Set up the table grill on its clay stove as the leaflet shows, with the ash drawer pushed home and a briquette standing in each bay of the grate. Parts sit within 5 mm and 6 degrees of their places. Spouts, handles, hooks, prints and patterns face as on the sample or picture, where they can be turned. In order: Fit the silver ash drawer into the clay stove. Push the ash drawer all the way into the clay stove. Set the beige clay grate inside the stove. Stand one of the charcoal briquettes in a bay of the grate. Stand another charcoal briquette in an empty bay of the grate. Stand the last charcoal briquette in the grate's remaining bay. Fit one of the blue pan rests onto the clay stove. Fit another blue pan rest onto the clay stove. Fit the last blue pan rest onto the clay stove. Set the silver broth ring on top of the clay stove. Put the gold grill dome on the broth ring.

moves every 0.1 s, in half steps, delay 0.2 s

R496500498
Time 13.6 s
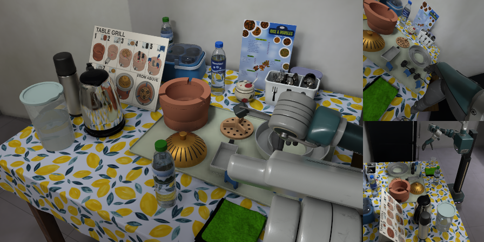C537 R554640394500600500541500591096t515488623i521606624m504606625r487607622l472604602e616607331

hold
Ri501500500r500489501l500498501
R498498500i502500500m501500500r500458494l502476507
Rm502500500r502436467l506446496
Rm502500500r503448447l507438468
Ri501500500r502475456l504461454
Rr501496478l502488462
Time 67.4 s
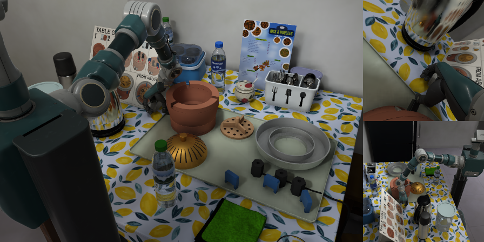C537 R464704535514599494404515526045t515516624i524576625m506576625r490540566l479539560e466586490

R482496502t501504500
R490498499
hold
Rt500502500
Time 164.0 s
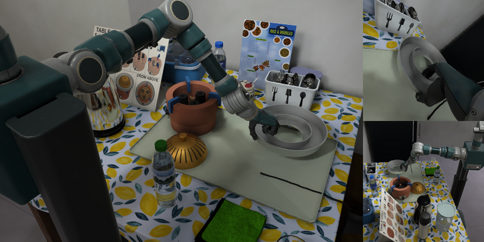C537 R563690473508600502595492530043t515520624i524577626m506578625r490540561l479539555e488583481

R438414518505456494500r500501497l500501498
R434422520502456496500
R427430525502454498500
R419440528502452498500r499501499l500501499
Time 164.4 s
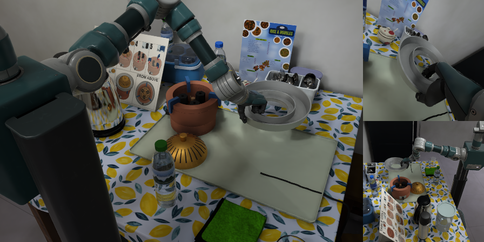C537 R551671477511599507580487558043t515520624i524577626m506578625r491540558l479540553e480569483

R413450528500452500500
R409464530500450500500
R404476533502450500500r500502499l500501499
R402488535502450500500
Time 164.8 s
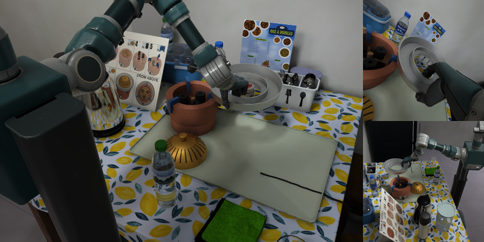C537 R534659484508599511555487583043t515520624i524577626m506578625r490541557l478541552e472557484

R402494533502448500500
R411500530502450502500e482492502
R425506525500458502500
R448508519500468500500
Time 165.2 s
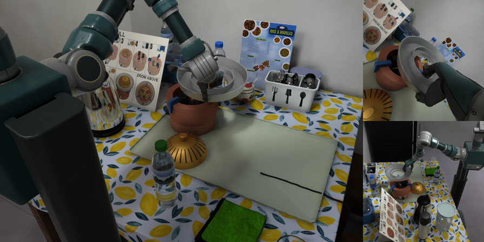C537 R513657491503599513520486597043t515520624i524577626m506578625r490543556l478542551e465550483

R467508511502478500500
R484510502
R494514499
R500510498t505530491
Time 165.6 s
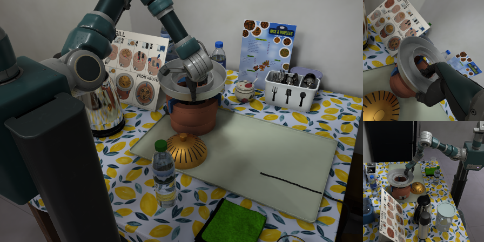C537 R503659495500599513499487599043t515520624i524577626m507578625r490543556l478542551e463549484

R500506498
R498500498504500500500
R498498498
hold
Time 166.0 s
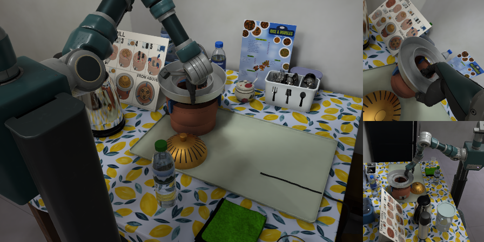C537 R503661495500599513499487599043t517519624i524577626m507577625r490543556l478542551e464551484

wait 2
Rt501530491
hold
R502498498
hold
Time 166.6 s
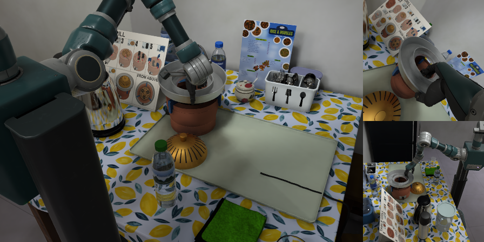C537 R503661495500599514499486599043t517519624i524577626m507577625r490543556l478542551e465551484

hold
hold
R498498498500500500500
R498502500496500498500
R500506500494500495500
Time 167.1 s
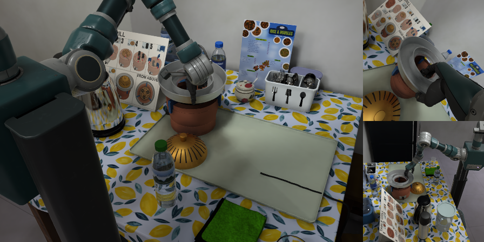C537 R503661495500599514499486599043t516519624i524577626m507577625r490543556l478542551e465551484

R500512500494500495500
R498516500496500498500
R498516500
R500510498
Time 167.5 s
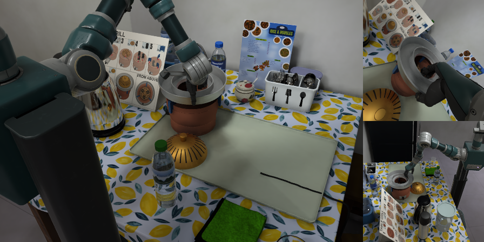C537 R503663495502600509499491600043t516519624i524577626m507577625r490543556l478542551e464551484

R500504498
hold
R498500498
hold
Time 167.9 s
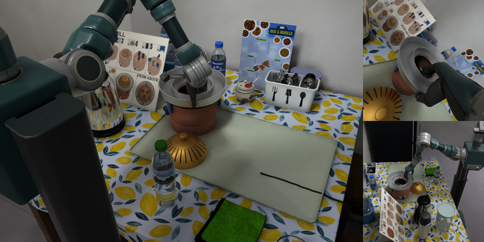C537 R503666495502600508499492600043t516519624i524577626m507577625r490543556l478542551e465553485

hold
R498500498500500500500t502523495i498486498m499488497
Rt501508499i499495499m500496499
Rt500499500i500501500m500501500
R500500496t500499500i501501500m500501500
Rt500499500i501502500m500502500
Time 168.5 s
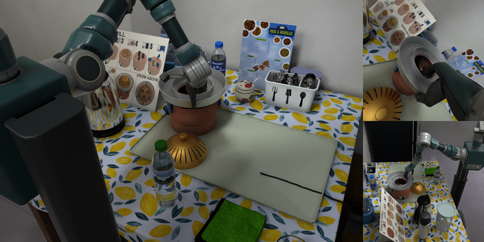C537 R503666495502600508499492600044t516518624i523577626m506578625r490543556l478542551e465553485

Rt500498500i500502500m500502500
Rt500493500i500506500m500506500r500499501l500499501
R498498498t500488500i500510500m500510500r500499502
Ri500507500m500508500r500498506l501498505
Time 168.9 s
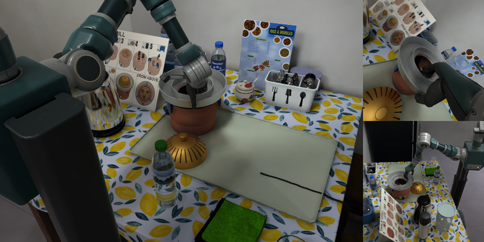C537 R503666495502600508499492600049t516516624i524580626m507580626r490543556l478542551e465553485

Rt500494500m500504500r500499504l501499504
Rl501499506
Rr500498503
Rr500498503l500499504
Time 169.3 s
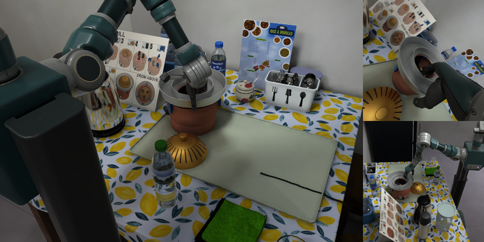C537 R503666495502600508499492600068t515505624i524588626m507589626r490541561l479540555e465553485

Rr500499503l500500502
R498500496r500500502
hold
Rr500501502
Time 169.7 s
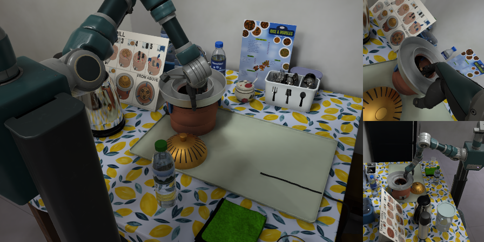C537 R503666495502600508499492600069t515505624i524588626m507589626r490539564l478539559e465553485

R500498496
hold
R498500496
hold
hold
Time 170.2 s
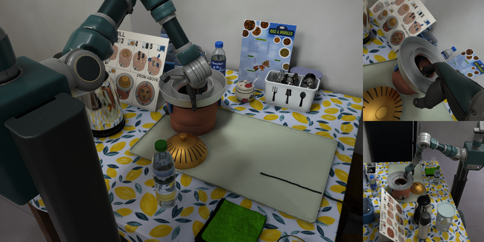C537 R503666495502600508499492600069t515505624i524588626m507589626r490540566l478539560e465553485

hold
R498490498
R498480498
R498466498
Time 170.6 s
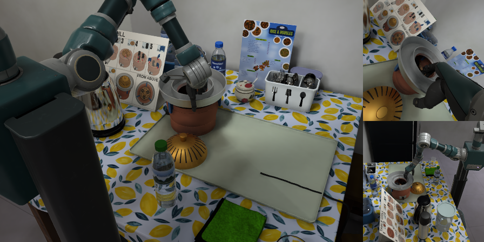C537 R503666495502600508499492600069t515505624i524588626m507589626r490540566l478539560e465553485

R498454496
R497446492498494498500e468476499
R492446483498484498500t500503500i500499500m500497500
R485458468498470496500t500509500i500493500m500492500
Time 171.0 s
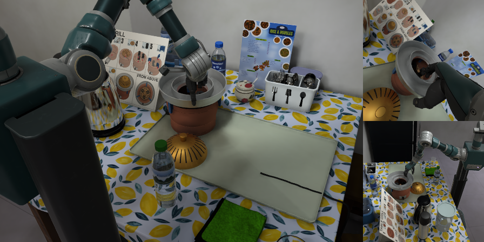C537 R503658494503600508499492600069t515505624i524588626m507589626r490540566l478539560e462548483

R480474454499454494500t500512500i500490500m500488500
R476496439499440492500t499512500i500490500m500488500
R470518433501432490500t499504500m500495500
R472538437503428490500t500502500i500494500m500496500
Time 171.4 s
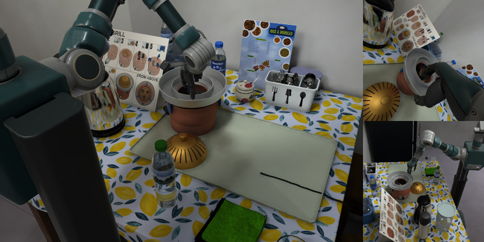C537 R500651487505600508471494596051t516514624i524580626m507580626r490540566l478539560e457545483

R475556445503428490500t500502500e543554512
R480576462503428490500t500502499i500497499m500498499e543562512
R484588478505430490500t501509499i499495499m500494499r500500498l500500498
R491588491507436493500t500501500i500499500m500499500r499500500l501500500
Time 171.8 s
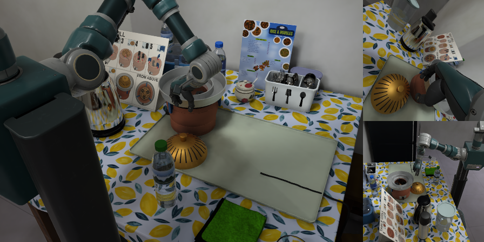C537 R494660475507599513426496567041t515518624i524574626m507574626r490540566l479539560e465553485

R494578499507444493500t500504500i500498500m500498500r500500499l500500499
R498558504505460494500t500497500i500502500m500503500r500500501l500500501
R498536504502476496500t500498500i500502500
R498524502
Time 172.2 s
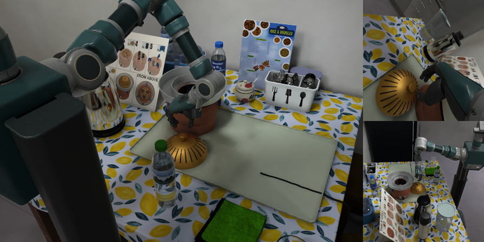C537 R492678474505598521404499528034t515522624i524571625m507571625r490540565l479539559e474565486

R498518500500498500500
R500512498
hold
R498500500
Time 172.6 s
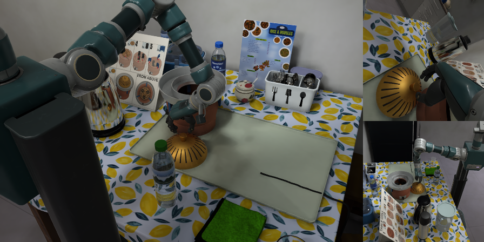C537 R492684475504598522402499521038t515520624i524573625m507574625r490540566l478539559e477569485

hold
R498500498
hold
hold
hold
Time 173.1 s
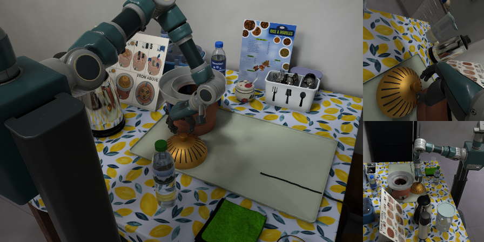C537 R492684475504598522402499521038t515520624i524573625m507574625r490540566l478539559e477569485

R498506498
R498514498500498500500
R500524498
R500530496t500502500i500497500m500498500
R500526498502500498500t500504500i500495500m500496500
